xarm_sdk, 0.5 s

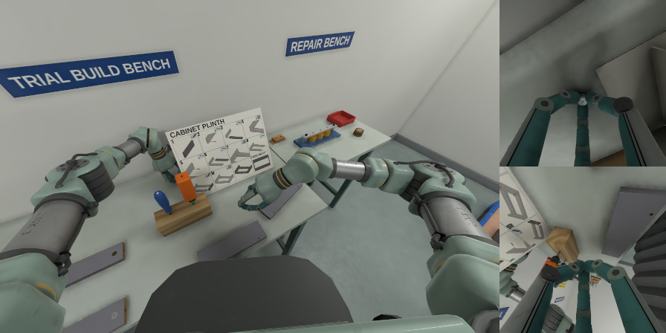R 412 -6 140, 0 71 -71, -100 4 4, 0, tips 0 -6 146, 7 6 147, -6 6 147. L 648 315 17, 2 -10 -100, 45 -89 9, 10, tips 0 13 146, 12 -7 146, -10 -6 146. Base. Camera 109 -6 621, 70 -5 -71, -7 -100 0
right.set_servo_cartesian([411.7, -6.2, 139.7, 176.7, 44.9, -94.6])
right.set_gripper_position(0)
right.move_thumb(0.0, -5.5, 146.3)
right.move_index(6.5, 5.8, 146.8)
right.move_middle(-6.4, 6.0, 146.9)
left.set_servo_cartesian([648.2, 314.9, 17.0, 174.6, 1.7, 26.9])
left.set_gripper_position(60)
left.move_thumb(0.0, 13.3, 146.1)
left.move_index(11.9, -6.8, 146.0)
left.move_middle(-10.4, -6.1, 145.8)
base.move(0.0, 0.0, 0.0)

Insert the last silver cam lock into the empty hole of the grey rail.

right.set_servo_cartesian([411.5, -6.0, 139.9, 176.7, 44.8, -94.7])
right.move_thumb(0.0, -1.9, 145.3)
right.move_index(1.6, 2.4, 144.6)
right.move_middle(-1.5, 3.4, 143.8)
left.set_servo_cartesian([621.8, 329.2, 18.2, 179.0, 0.2, 27.0])
left.set_gripper_position(0)
left.move_thumb(0.0, 8.6, 143.9)
left.move_index(6.3, -3.4, 143.1)
left.move_middle(-5.2, -3.1, 142.9)
base.move(0.1, 0.1, 0.0)
